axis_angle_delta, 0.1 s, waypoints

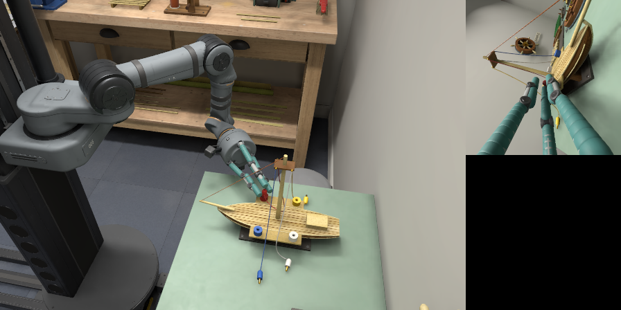R 601 -8 90, 57 -82 0, -70 -49 -52, 20. Base. Camera 650 -666 801, -14 73 -67, 98 19 0

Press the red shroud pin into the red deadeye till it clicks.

position: 0.0 0.0 -0.1; rotation: -0.88 -0.17 0.45 0.4; gripper: 2.6
base: 0.1 0.0 0.0
